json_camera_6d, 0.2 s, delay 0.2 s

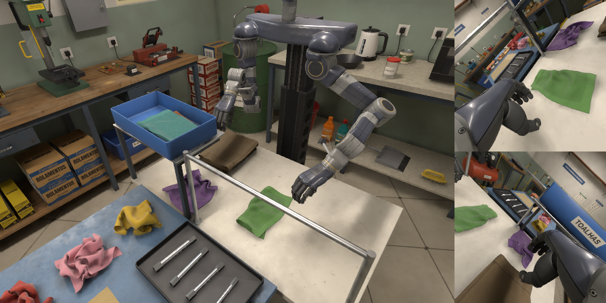R -3 -115 1221, -5 91 42, -44 36 -82, 49, tips 15 15 124, 21 79 126, 4 79 126, -13 80 121, -27 82 109. L 279 158 986, -9 83 55, 95 -10 31, 46, tips 15 -16 124, 21 -77 125, 4 -78 125, -12 -78 121, -27 -79 110. Base. Camera 845, -5 -81 -58
{"right": {"position": [-0.003, -0.115, 1.221], "rotation": [0.895, 0.225, -0.385, -0.443, 0.359, -0.822], "gripper": 0.049, "thumb": [0.015, 0.015, 0.124], "index": [0.021, 0.079, 0.126], "middle": [0.004, 0.079, 0.126], "ring": [-0.013, 0.080, 0.121], "little": [-0.027, 0.082, 0.109]}, "left": {"position": [0.279, 0.158, 0.986], "rotation": [-0.312, -0.544, 0.779, 0.946, -0.100, 0.309], "gripper": 0.046, "thumb": [0.015, -0.016, 0.124], "index": [0.021, -0.077, 0.125], "middle": [0.004, -0.078, 0.125], "ring": [-0.012, -0.078, 0.121], "little": [-0.027, -0.079, 0.110]}, "base": [0.000, 0.000, 0.000]}

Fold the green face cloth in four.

{"right": {"position": [-0.003, -0.115, 1.221], "rotation": [0.895, 0.225, -0.385, -0.443, 0.358, -0.822], "gripper": 0.050, "thumb": [0.015, 0.014, 0.124], "index": [0.021, 0.079, 0.126], "middle": [0.004, 0.079, 0.126], "ring": [-0.013, 0.080, 0.121], "little": [-0.027, 0.082, 0.109]}, "left": {"position": [0.276, 0.156, 0.998], "rotation": [-0.345, -0.538, 0.769, 0.935, -0.120, 0.335], "gripper": 0.040, "thumb": [0.016, -0.023, 0.124], "index": [0.021, -0.074, 0.125], "middle": [0.004, -0.076, 0.125], "ring": [-0.012, -0.076, 0.121], "little": [-0.027, -0.078, 0.110]}, "base": [0.000, 0.000, 0.000]}
